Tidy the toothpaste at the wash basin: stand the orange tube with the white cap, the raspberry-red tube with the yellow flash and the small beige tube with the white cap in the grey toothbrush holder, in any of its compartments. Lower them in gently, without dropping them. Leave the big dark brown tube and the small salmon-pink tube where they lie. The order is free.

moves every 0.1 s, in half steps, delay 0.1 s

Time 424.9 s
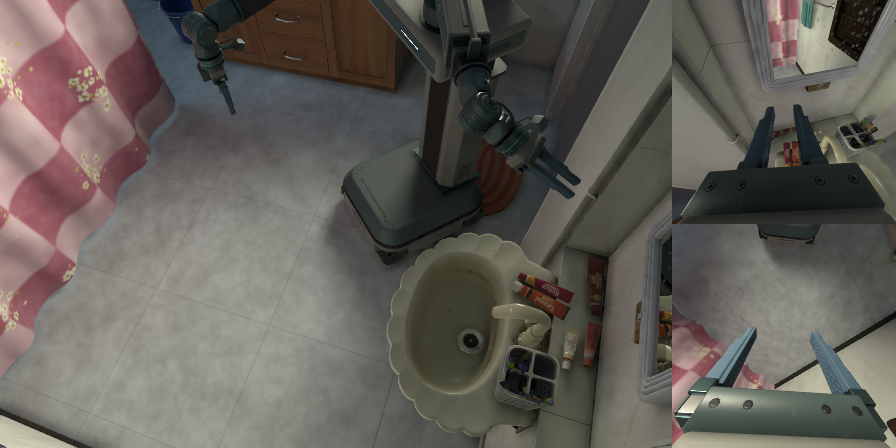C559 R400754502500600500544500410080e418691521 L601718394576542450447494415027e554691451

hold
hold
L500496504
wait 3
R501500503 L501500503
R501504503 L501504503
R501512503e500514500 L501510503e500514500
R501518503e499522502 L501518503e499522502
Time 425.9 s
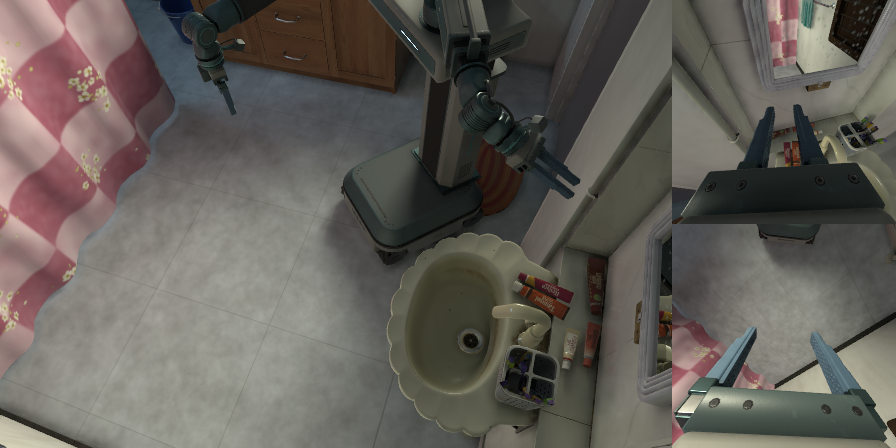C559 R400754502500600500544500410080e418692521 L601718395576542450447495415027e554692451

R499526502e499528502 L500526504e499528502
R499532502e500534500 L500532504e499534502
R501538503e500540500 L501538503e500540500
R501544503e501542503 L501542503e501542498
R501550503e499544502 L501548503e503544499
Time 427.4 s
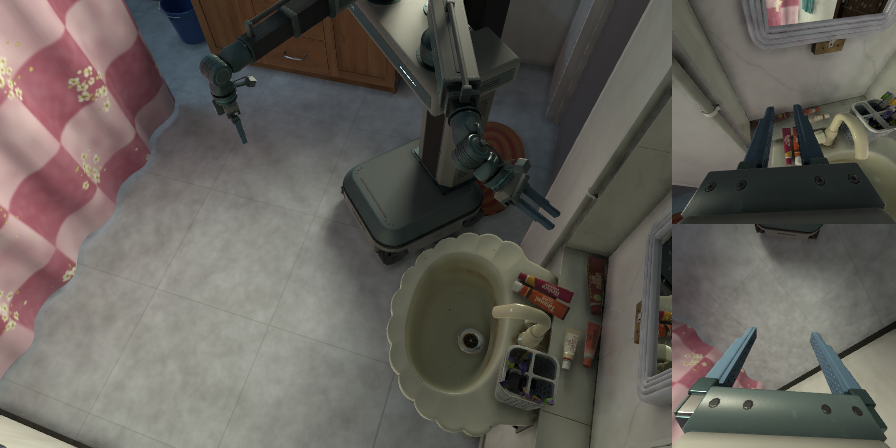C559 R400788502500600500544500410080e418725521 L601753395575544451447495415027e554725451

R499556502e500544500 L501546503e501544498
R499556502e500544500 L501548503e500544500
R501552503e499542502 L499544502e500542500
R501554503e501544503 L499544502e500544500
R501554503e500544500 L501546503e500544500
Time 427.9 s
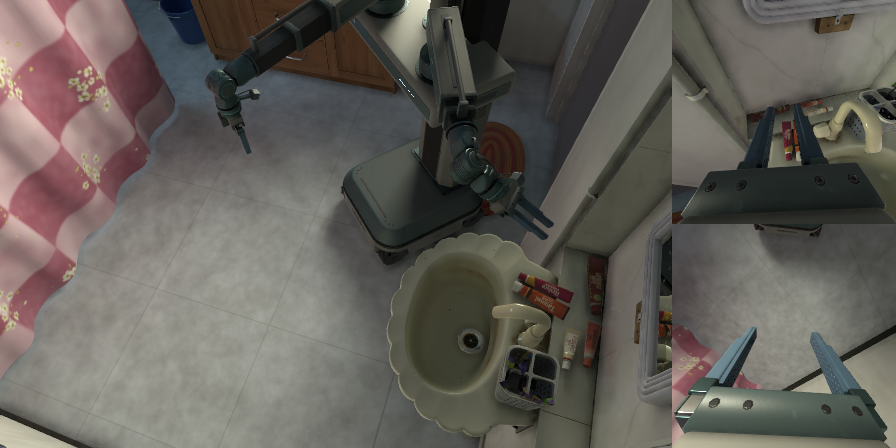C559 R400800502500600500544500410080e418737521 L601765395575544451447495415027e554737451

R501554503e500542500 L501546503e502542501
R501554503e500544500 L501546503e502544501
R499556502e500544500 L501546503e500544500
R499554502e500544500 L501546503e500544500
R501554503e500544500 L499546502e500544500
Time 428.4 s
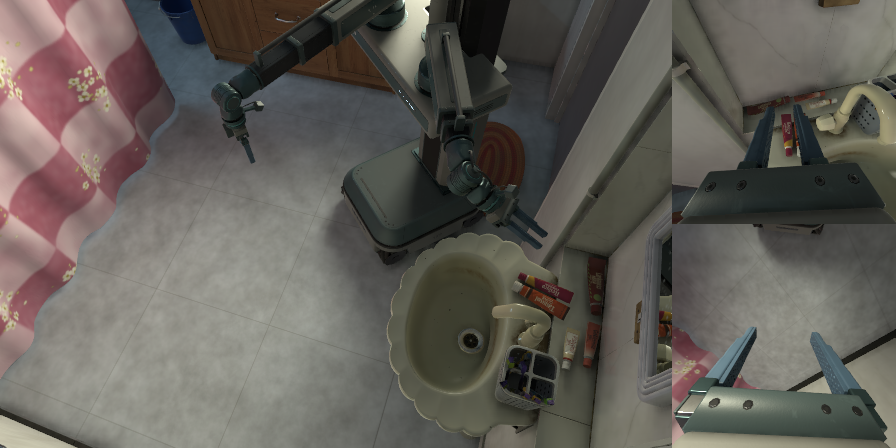C559 R400813503500600500544500410080e418750521 L601778395575544451447495415027e554750451

R501552503e500544500 L499544502e500544500
R501554503e500544500 L501546503e500544500
R499554502e500544500 L501546503e502544501
R499554502e500544500 L501546503e502544501
R499554502e500544500 L501546503e500544500
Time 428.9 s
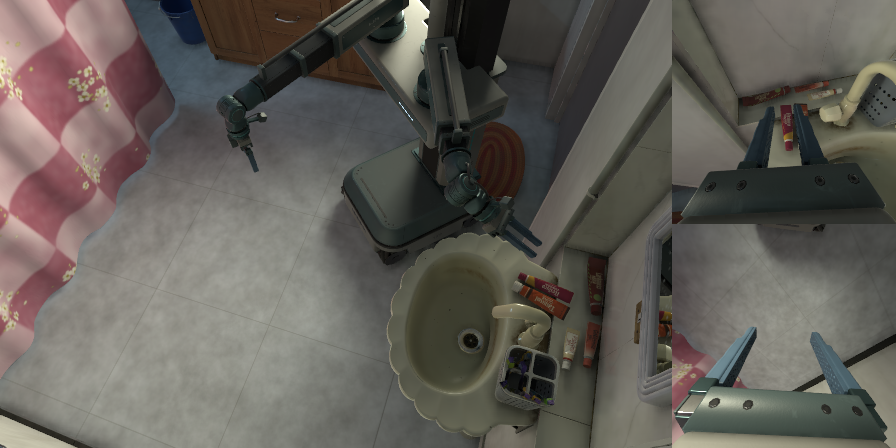C559 R400825503500600500544500410080e418762521 L601790395575544451447495415027e554762451

R502554501e500544500 L501546503e500544500
R502554501e502542501 L499546502e500542500
R501554503e500544500 L499546502e500544500
R499552502e500542500 L501544503e500542500
R499550502e500544500 L501540503e500544500
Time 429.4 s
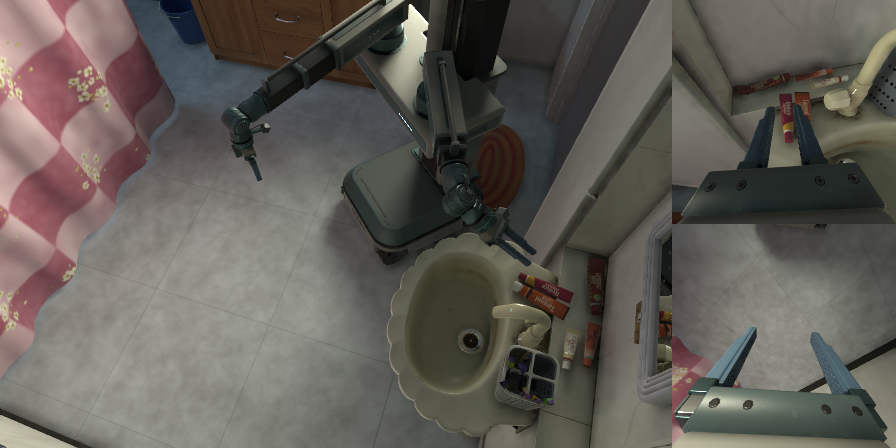C559 R400838503500600500544500410080e418775521 L601803395575544451447495415027e554775451

R501542503e500544500 L501534503e499544502
R501534503e502536501 L499528502e499536502
R501520503e500524500 L499520502e500524500
R500510500e500514500 L501510503e500514500
R500504500e500506500 L501504503e500506500
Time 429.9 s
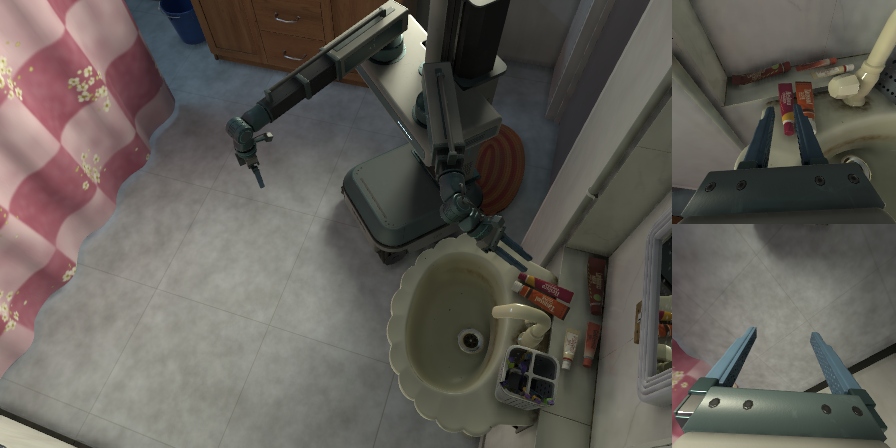C559 R400848503500600500544500410080e418785521 L601812395576542450447494415027e554785451

hold
hold
L502498501
R501498503 L503508499502500505500
L501518496505502510500
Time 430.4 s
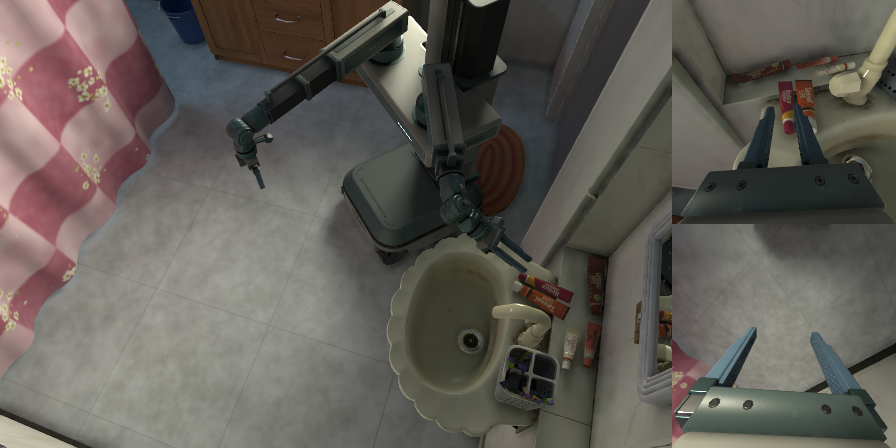C559 R400849502500600500544500410080e418786521 L601813395575543450447494415027e554786451

L503526493507502514500
L506530491509502514500
L505530493509502514500
L501528496509502514500
L500524500507502514500
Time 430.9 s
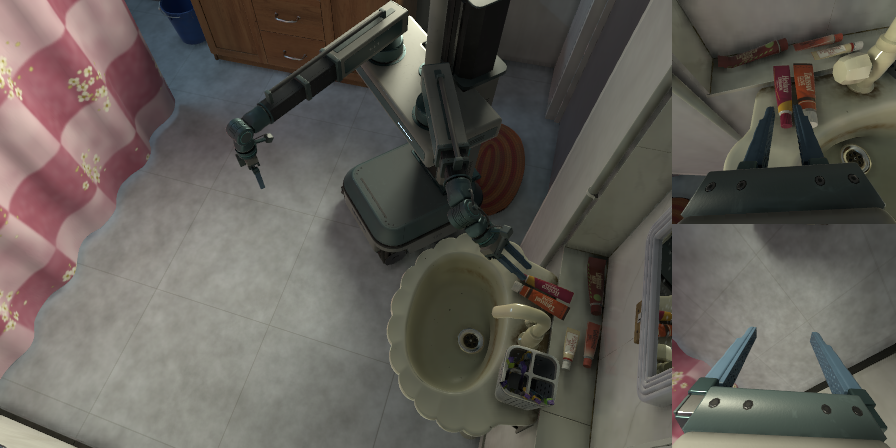C559 R400849503500600500544500410080e418786521 L602821392569555453446494416027e558786447

L500520500506502511500
L499514502505500509500
L499512502506500507488
L501508503504500506500
L501504503
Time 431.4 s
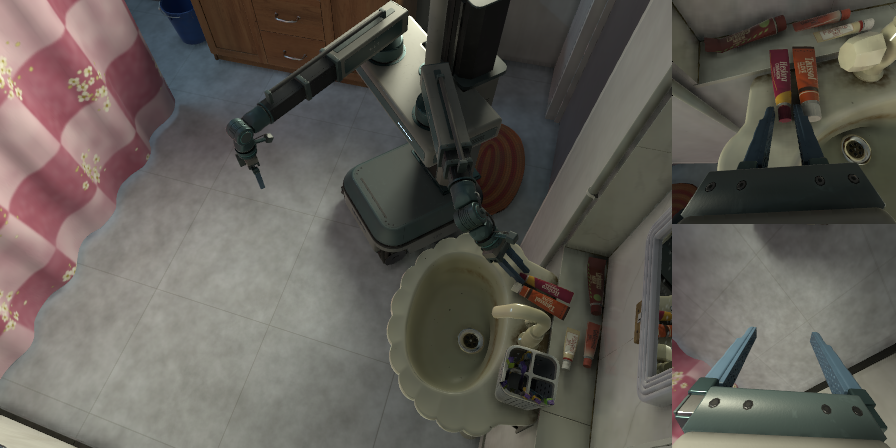C559 R400849503500600500544500410080e418786521 L602826392563564456446495416027e560786445

hold
L499500502502500501494
hold
hold
L499500502499500502500
hold
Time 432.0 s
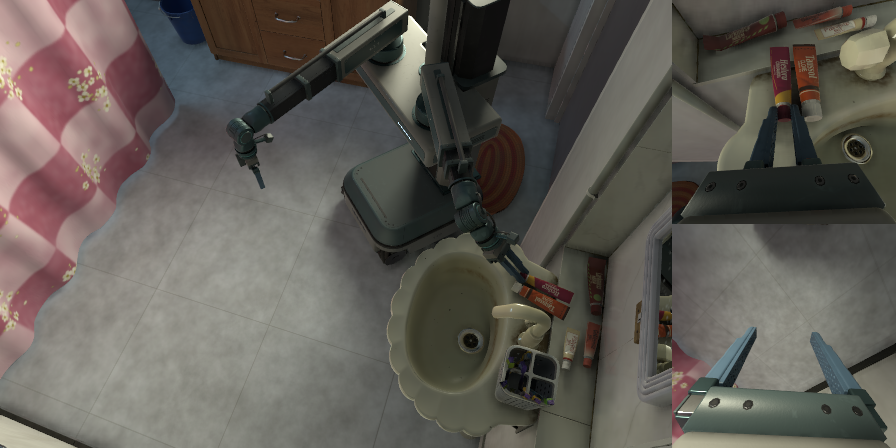C559 R400849503500600500544500410080e418786521 L602827392563565456446495416018e561786444

hold
R499496502 L499498502
R499490502 L499492502
R501482503e500484500 L502484501e502484501
R501474503e502476501 L502474501e502476501
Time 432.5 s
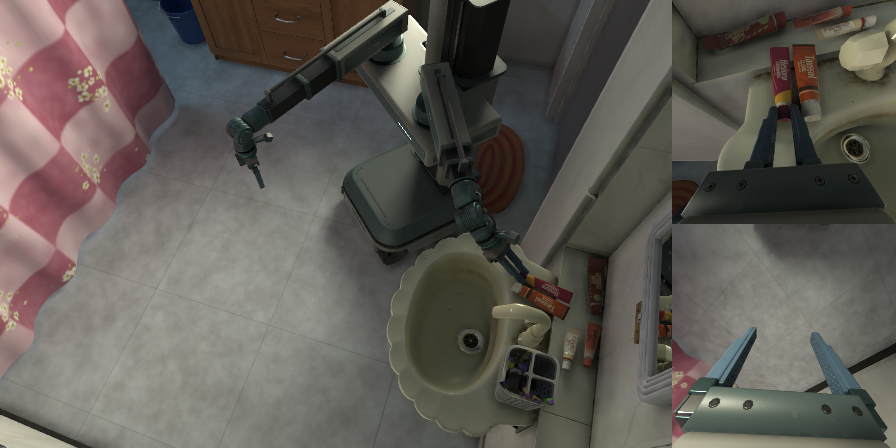C559 R400848503500600500544500410080e418785521 L601826392562565456446494416018e561785444

R502466501e500470500 L501464503e499470502
R500460500e500462500 L499456502e499462502
R499452502e500458500 L501450503e499458504
R499446502e500456500 L501446503e499456504
R501440503e500456500 L501440503e496456505
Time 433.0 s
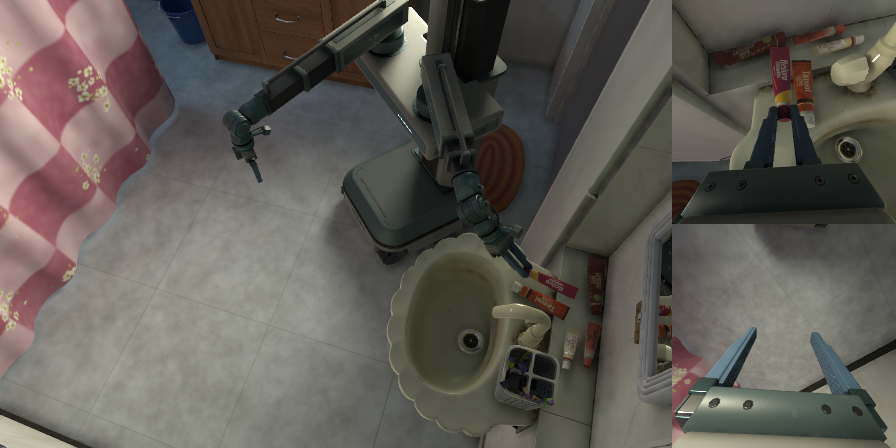C559 R400838503500600500544500410080e418776521 L602816392562565456446494416018e561776444

R501440503e502456501 L499440502e496456505
R501440503e500456500 L499444502e497456503
R499442502e500458500 L501448503e499458502
R499442502e500456500 L501450503e500456500
R501440503e500456500 L501446503e499456502
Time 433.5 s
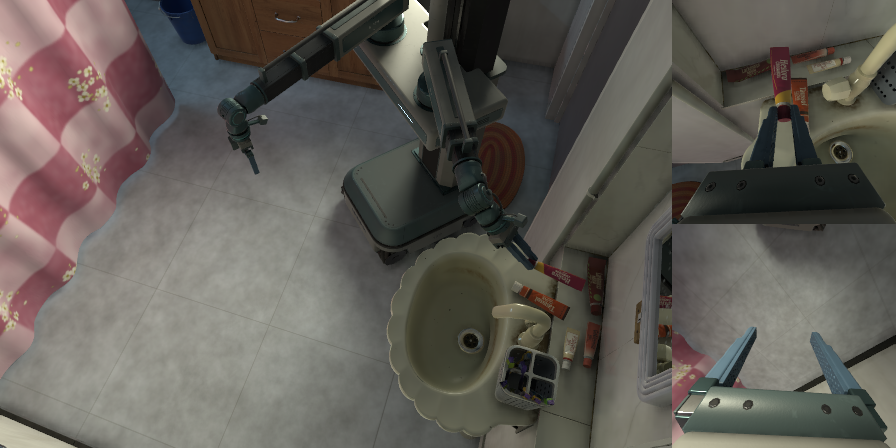C559 R400825503500600500544500410080e418764521 L602803392563564456446494416018e561764445

R501440503e502456501 L499444502e499456502
R501440503e500456500 L499446502e499456502
R499440502e500456500 L501446503e499456502
R499440502e500456500 L501446503e499456502
R499442502e500456500 L501448503e499456502
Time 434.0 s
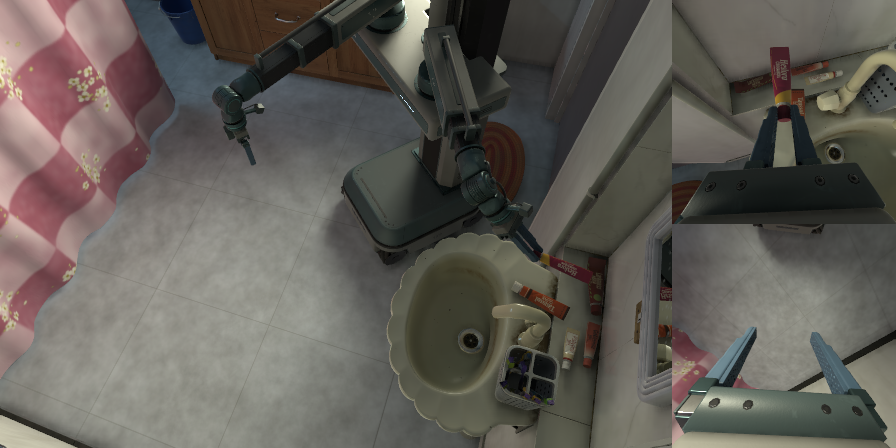C559 R400813503500600500544500410080e418751521 L602790392563564455446494416018e561751445

R501442503e502456501 L499448502e500456500
R501442503e502458501 L501448503e499458502
R502442501e500456500 L501446503e499456502
R502442501e500456500 L501448503e499456502
R501440503e500456500 L499446502e499456502
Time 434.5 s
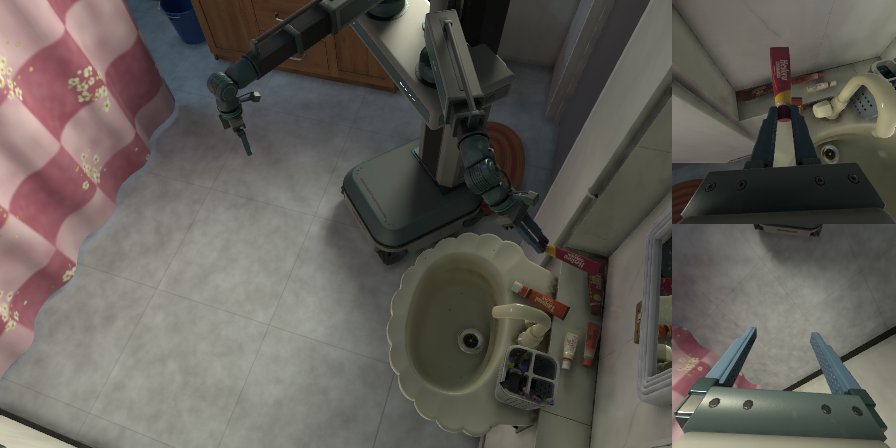C559 R400800502500600500544500410080e418739521 L602778392563564456446494416018e561739445

R499440502e500458500 L501446503e499458502
R499442502e500456500 L501448503e499456502
R501442503e499456502 L501448503e499456502
R501442503e501456503 L501446503e499456502
R501440503e500456500 L501446503e499456504
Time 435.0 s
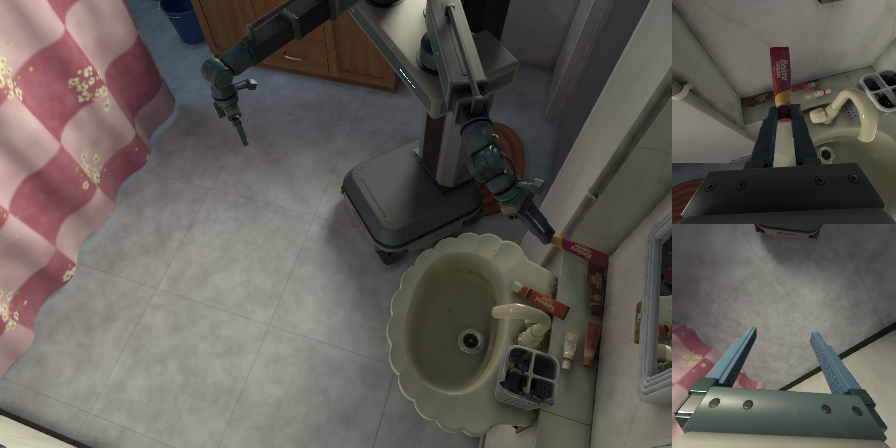C559 R400788502500600500544500410080e418726521 L602765392563564456446494416018e561726445

R501442503e500458500 L499446502e499458502
R499440502e500456500 L499446502e499456502
R499442502e500458500 L500448504e499458502
R501444503e499456502 L500450504e501456503
R500450504e501456503 L501456503e503456499
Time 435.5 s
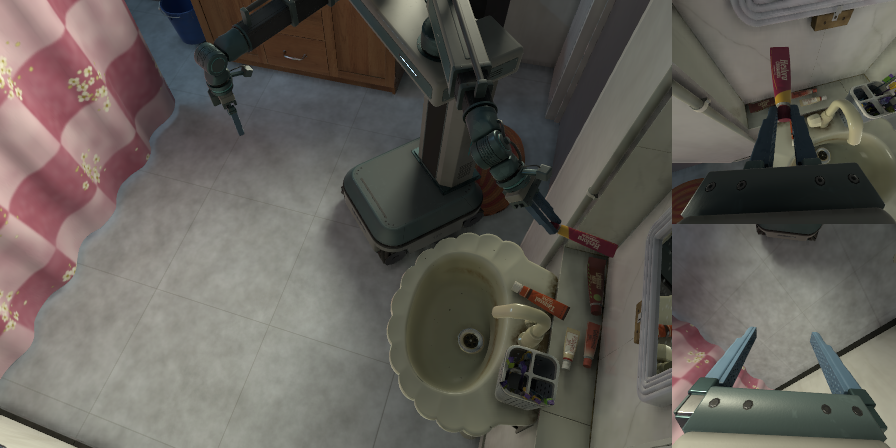C559 R400775502500600500544500410080e418714521 L601753392563564456446494416018e561714445

R501460503e499462502 L501464503e503462497
R501474503e500476500 L501474503e502476501
R501486503e500488500 L501486503e500488500
hold
L501496503
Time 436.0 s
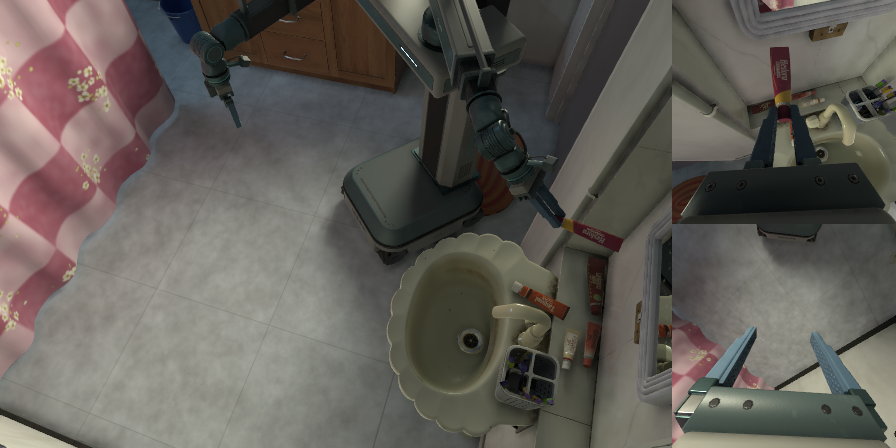C559 R400768503500600500544500410080e418705521 L602746392562565456446494416018e561705444

hold
hold
L495504490495496507500
L489512474492490516500
L483520457487484527500
L478524442482480536500
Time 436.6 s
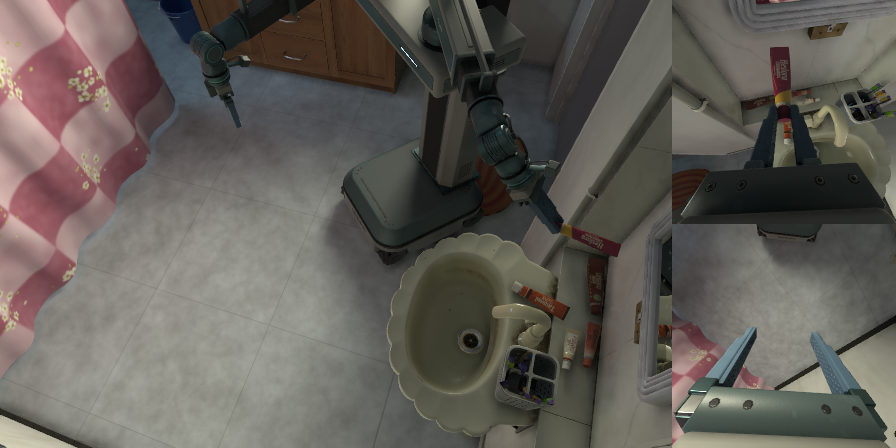C559 R400768503500600500544500410080e418705521 L600749388559568457452487413018e561705441

L476526426479476543500
L473524416475472546500
L475518411475472548500
L476514409474472550500
L480508408474470550500
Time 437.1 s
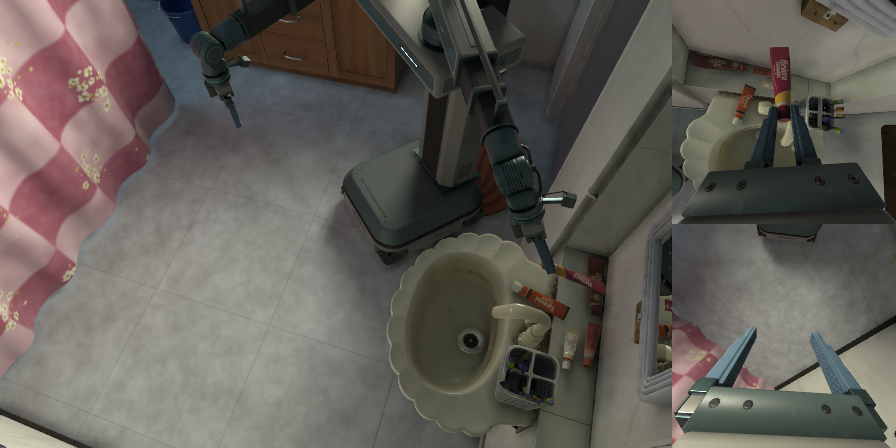C559 R400768502500600500544500410080e418705521 L593756365538579453487454412018e566705422

L484502410476470549500
L487500413478470549500
L491496415480468550500
L496492417483468549500
L497492419485468550500
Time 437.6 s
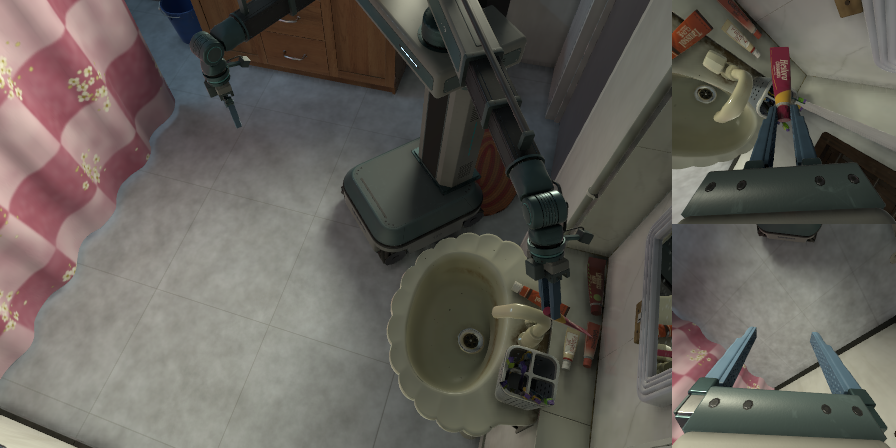C559 R400768502500600500544500410080e418705521 L589757340515582444537443427018e575705402

L499490422488468551500
L503490428493468551500
L503492432498468553500
L501494438503468553500
L498496450508474546500
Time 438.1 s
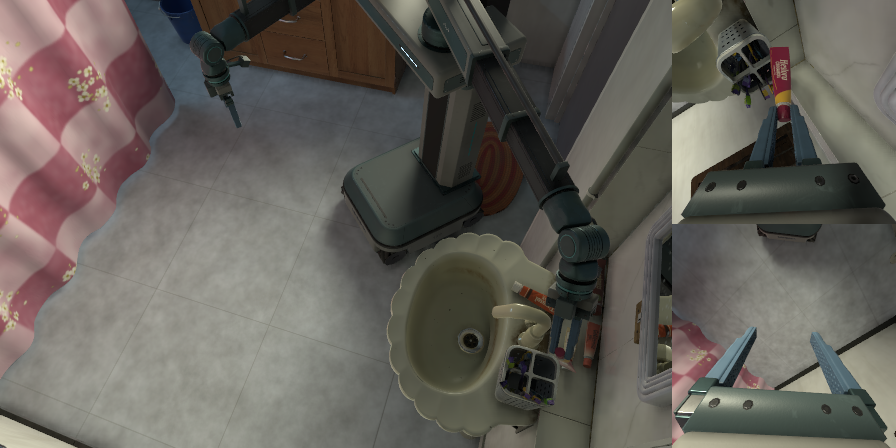C559 R400768502500600500544500410080e418705521 L589756319493580440580469449018e587705383

L496496462510480540500
L495494474508484533500
L495494485508490523500
L497496497506496513500
hold
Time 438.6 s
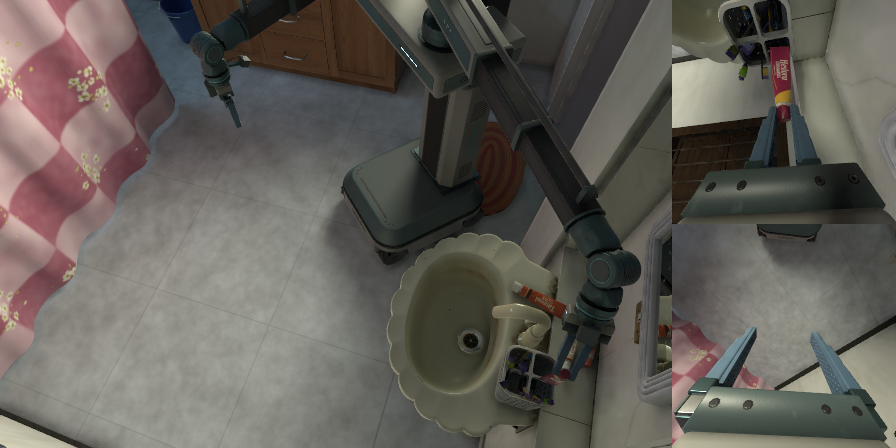C559 R400768502500600500544500410080e418705521 L588756310477580445592500461018e596705370

hold
hold
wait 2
R499502502 L501498503
R499512502e500516500 L501510503e498516499
R501528503e500530500 L501526503e498530499
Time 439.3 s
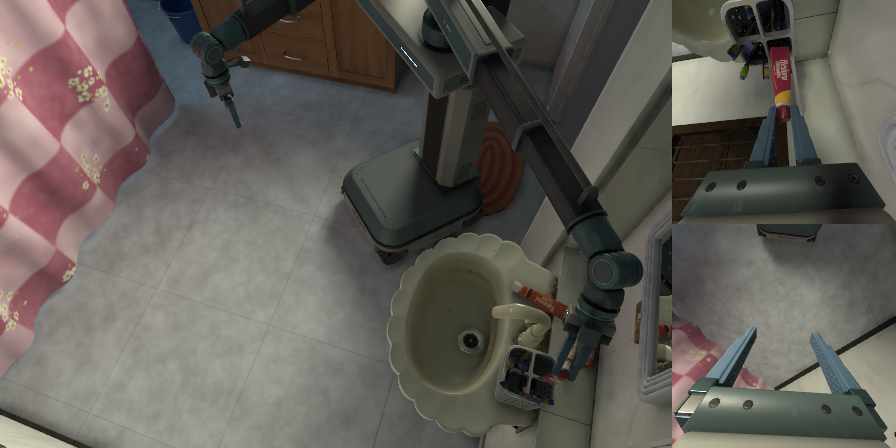C559 R400769502500600500544500410080e418706521 L588757310476580445592501461018e597706369

R501542503e502540501 L501540503e497540497
R501552503e500544500 L501550503e496544494
R501554503e500544500 L499550502e497544492
R501556503e500544500 L499550502e496544494
R499554502e500544500 L501546503e499544497
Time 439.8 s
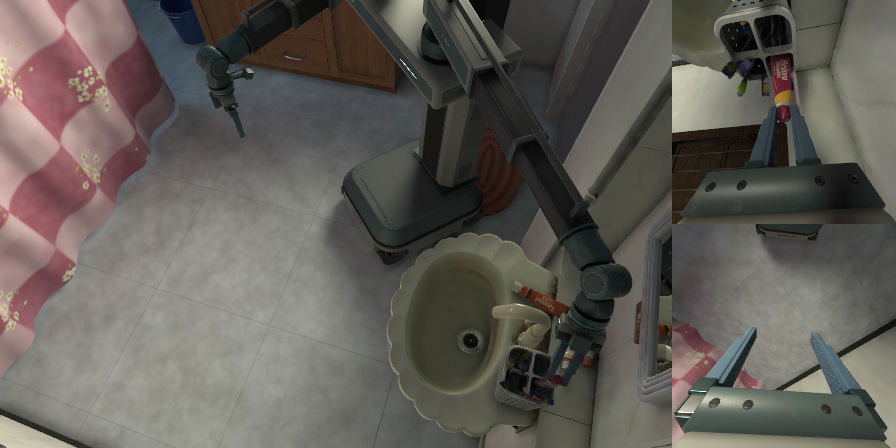C559 R400780502500600500544500410080e418716521 L588769310477581446592501461018e597716368

R499554502e500544500 L501546503e498544499
R501552503e500542500 L501544503e500542500
R501546503e502544501 L501538503e500544504
R501530503e500534500 L501522503e502534507
hold
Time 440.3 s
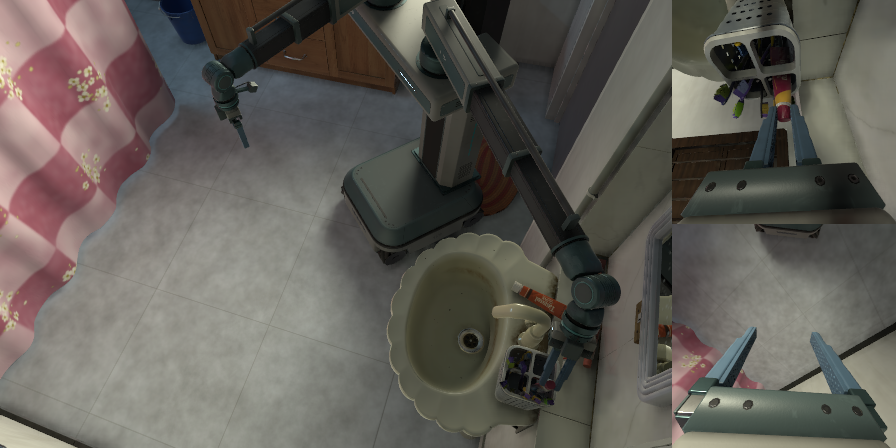C559 R400793502500600500544500410080e418729521 L588781310476580446592501461018e597729368

hold
L501494503
hold
hold
L500498504503498499500
L500502504505498498500
